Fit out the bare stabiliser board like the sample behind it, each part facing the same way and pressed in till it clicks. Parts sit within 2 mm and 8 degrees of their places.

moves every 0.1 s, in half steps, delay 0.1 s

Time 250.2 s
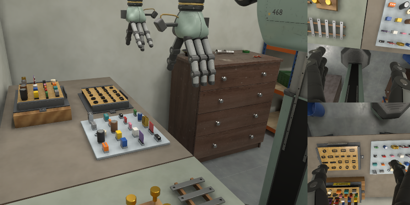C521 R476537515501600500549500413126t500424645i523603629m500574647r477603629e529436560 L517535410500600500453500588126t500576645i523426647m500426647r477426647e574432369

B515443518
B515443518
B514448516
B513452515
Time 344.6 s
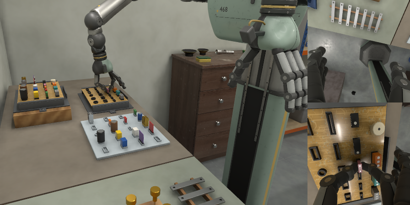C521 R446593533514599509588483544000t500492643i523577645m500509646r477578645e474482577 L556535373500600500445501584126t500576645i523426647m500426647r477426647e625445355

R502498500t500500499m500501500
Rt500499500
hold
Rm500500499
R502496502t500498499m500502499
R502488502t500492500i500508496m500507499r500508496
R504478497t500489501i500514492m500508500r500514492
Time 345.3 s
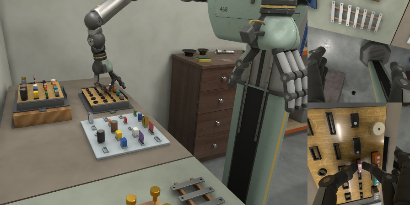C521 R446593533514599509588483544006t500489643i523578645m500512646r477578645e474481577 L556535373500600500445501584126t500576645i523426647m500426647r477426647e625445355

R506468481t500489501i500514492m500506500r500514492
R509464462t500494501i500516490m500502501r500513491
R516470437498500502500t500498501i500512492r500511492e482486470 Le496500501
R520476419i500509493r500509493
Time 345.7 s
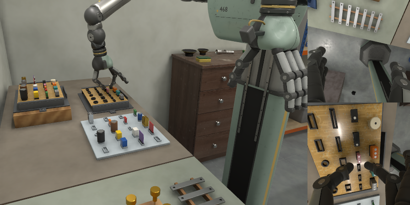C521 R447586528514599509588484544022t500479644i523595635m500519646r477594636e473479575 L556535374500600499445501584126t500576645i523426647m500426647r477426647e625445355

R522482406i500505496
R523488400498500502500r500504497
R525492398
R523496402
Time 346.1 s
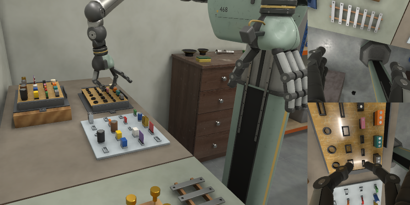C521 R452583507512599507589486544021t500480645i523602629m500518647r477602630e467479562 L556535373500600500445501584126t500576645i523426647m500426647r477426647e625445355

R521498400498500502500e477496414
R523502398
R523504398498502502500
R523508400498502502500
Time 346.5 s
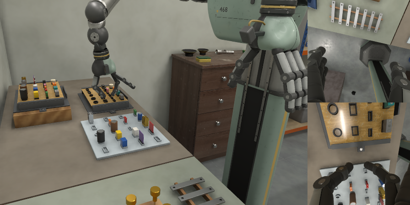C521 R457584485511599507589487544021t500480645i523602629m500518647r477603629e462479543 L556535373500600499445501584126t500576645i523426647m500426647r477426647e625445355

R520512405499500504500
R519518411
R517526427498500502500
R511528448
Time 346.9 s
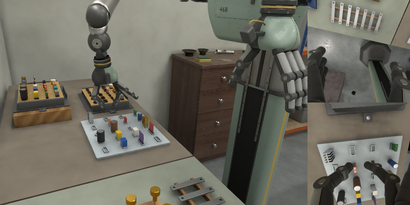C521 R462587464509599506589489544021t500480645i523602629m500518647r477603629e462483525 L556535373500600500445500584126t500576645i523426647m500426647r477426647e625445355

R507528475
R503524492
R501514504
hold
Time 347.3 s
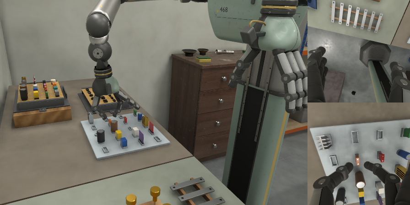C521 R464593459509599506589489544021t500480645i523602629m500518647r477603629e463486521 L556535373500600500445500584126t500576645i523426647m500426647r477426647e625445355

hold
hold
hold
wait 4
R501510504t500503500m500496500
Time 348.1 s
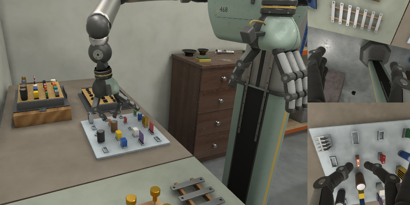C521 R463593459509599505589489544021t500480645i523602629m500518647r477603629e463486521 L556535373500600500445500584126t500576645i523426647m500426647r477426647e625445355

R501520504t500505500m500495500
R501522504t500505500m500495500
R500516502t500505500m500494500
R500510502t500505500m500494500
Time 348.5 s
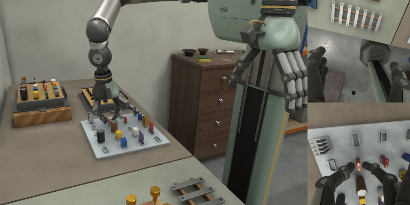C521 R463598459509599505589489544012t500484645i523602629m500513647r477603629e463489520 L556535373500600500445500584126t500576645i523426647m500426647r477426647e625445355

Rt500505500m500494500
Rt500505500m500494500
R502498502t500505500m500494500
Rt500504498m500492496
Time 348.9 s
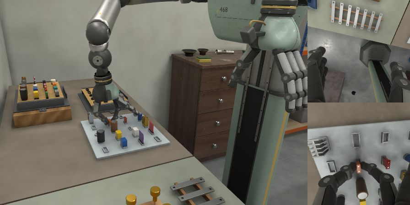C521 R463598459509599505589489544003t500488645i523602629m500509648r477603629e463489520 L556535373500600500445500584126t500576645i523426647m500426647r477426647e625445355

Rt500512494i500497502m500480489r500496503
Rt500520489i500494505m500468479r500494505
R500488502t500527483i500494505m500460470r500494505
R501476504i500494505m500460469r500494505
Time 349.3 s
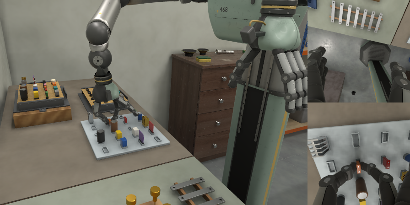C521 R463597459509599505589489544000t500490644i523598633m500507646r477598633e463489521 L556535373500600500445500584126t500576645i523426647m500426647r477426647e625445355

R500462514t500527483i500494505m500459469r500494505e496476515
R498454533i500493505r500493505e494470531
R492454562t500526484i500494504r500493505e496466561
R487460586
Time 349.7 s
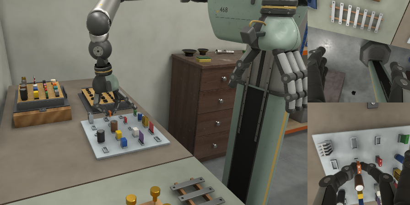C521 R462589466509599505589490544000t500491644i523590639m500507646r477590639e462482529 L556535373500600500445500584126t500576645i523426647m500426647r477426647e625444355

R485470603i500496503r500495503
R484478609i500496503r500497501
R484484609
R482488611i500501499r500497501
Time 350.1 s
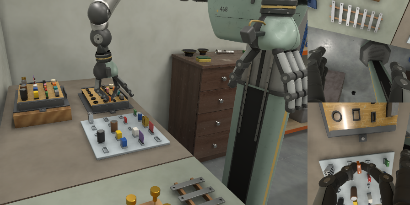C521 R457583489509599505589490544000t500491644i523586642m500507646r477585642e464479551 L556535373500600500445500584126t500576645i523426647m500426647r477426647e625445355

R482494609r500494503
R484500607
R484506605m500459468r500494503
R485510599e533498564
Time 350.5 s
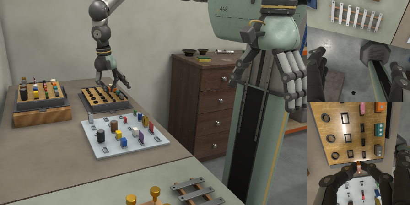C521 R453583512509599506589490544000t500491644i523584643m500507646r477580644e470479570 L556535373500600500445500584126t500576645i523426647m500426647r477426647e625444355

R486518580
R489524558
R496528535
R500524512
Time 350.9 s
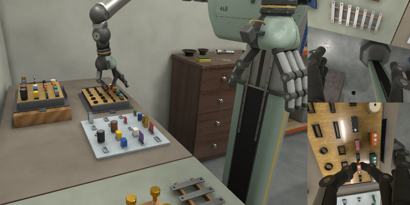C521 R450588526509599506589489544000t500491644i523584643m500507646r477578645e475480578 L556535373500600500445501584126t500576645i523426647m500426647r477426647e625444355

R502512500
hold
R502498500500500500500
hold
hold
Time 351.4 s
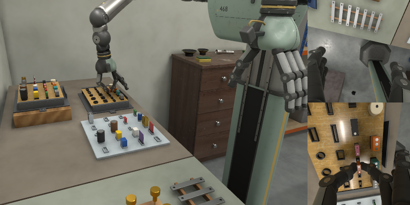C521 R450590526509599506589489544000t500491644i523584643m500507646r477578645e474481577 L556535373500600500445501584126t500576645i523426647m500426647r477426647e625444355

R502500500
R504504499
R504508499
R502510500
R500506502
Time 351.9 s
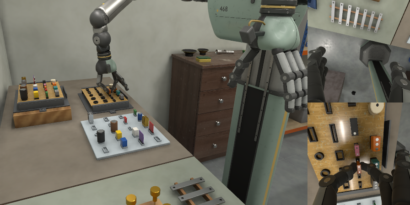C521 R450592525509599506589489544000t500491644i523584643m500507646r477578645e474481577 L556535373500600500445501584126t500576645i523426647m500426647r477426647e625444355

hold
R502500500
hold
R502500500
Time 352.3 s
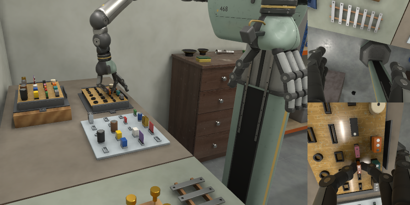C521 R450593525509599506589489544000t500491644i523584643m500507646r477578645e474481577 L556535373500600500445501584126t500576645i523426647m500426647r477426647e625444355

R500510500
R500520500
R502526502t500525485
R500528502
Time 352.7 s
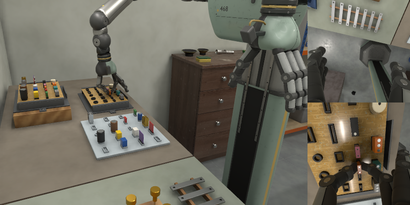C521 R450593525509599506589489544000t500492643i523584643m500508646r477578645e473482576 L557535373500600500445500584126t500576645i523426647m500426647r477426647e625444355

R502512502t500525485m500459470
R502496502
R502494502
hold
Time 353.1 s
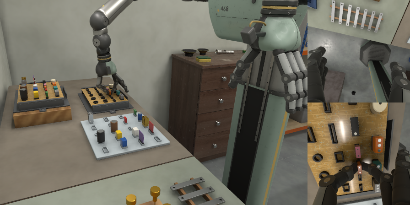C521 R450593525509599506589489544000t500492643i523584643m500508646r477578645e474482576 L556535373500600500445501584126t500576645i523426647m500426647r477426647e625444355

hold
hold
Rt500520489i500504498m500467479
R502498502t500507497i500501499m500488495
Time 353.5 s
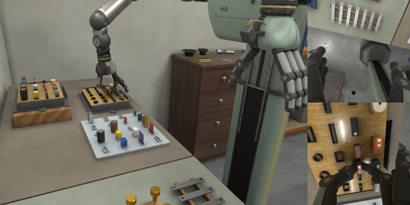C521 R450593525509599506589489544000t500492643i523584643m500508646r477578645e474482577 L556535373500600500445500584126t500576645i523426647m500426647r477426647e625444355

Rt500499500i500499500m500500501
Ri500499501m500501500
Ri500497502
R502496500t500500499m500500499
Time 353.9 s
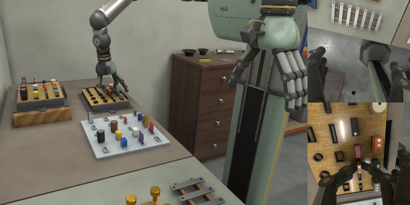C521 R450593525509599506589489544003t500489644i523585643m500510647r477578645e474482577 L556535373500600500445500584126t500576645i523426647m500426647r477426647e625444355

R502488500t500497500i500503498m500504499r500505498
R504476499t500491500i500509494m500508499r500511494
R505458495t500489501i500510494m500509500r500514492
R508446485t500492501i500510493m500506500r500514492
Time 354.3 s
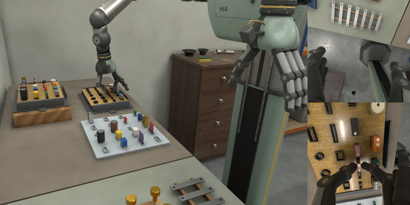C521 R450590525509599506589489544013t500485644i523588641m500515646r477584642e475480578 L556535373500600500445501584126t500576645i523426647m500426647r477426647e625444355

R520450455t500497501i500508494m500502501r500513491
R535462425r500511492e474482457
R540478408i500505496e465484436
R541490400i500504497r500504496
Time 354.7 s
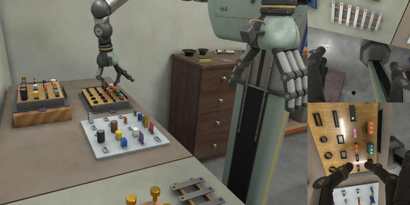C521 R455580514508599506589490544022t500480645i523595635m500519647r477599632e471477571 L556535374500600499445501584126t500576645i523426647m500426647r477426647e625445355

R545500399i500504497r500502498
R547506397i500504497
R543512400i500504496
R543516400i500504496e475512400
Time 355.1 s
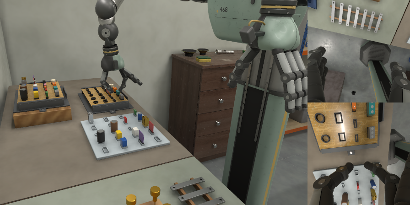C521 R465581492509599506589490544021t500480645i523599633m500519647r477602630e464478552 L556535373500600500445501584126t500576645i523426647m500426647r477426647e625445355

R540522406e483512401
R537526410498500500500e489516405
R533530427
R523532447
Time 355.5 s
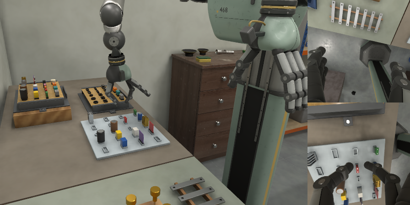C521 R474586471509599505589489544021t500480645i523602629m500519647r477602629e462482532 L556535373500600500445500584126t500576645i523426647m500426647r477426647e625444355

R513532474
R505526493
R500514502
hold
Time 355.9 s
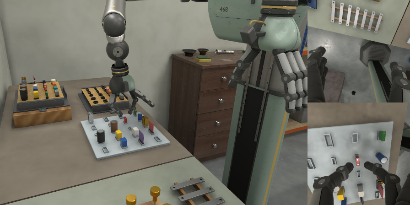C521 R477593466509599505589489544021t500480645i523602629m500519647r477602629e462486527 L556535373500600500445500584126t500576645i523426647m500426647r477426647e625445355

hold
hold
R500510502t500503500m500496500
R500520502t500504500m500495500
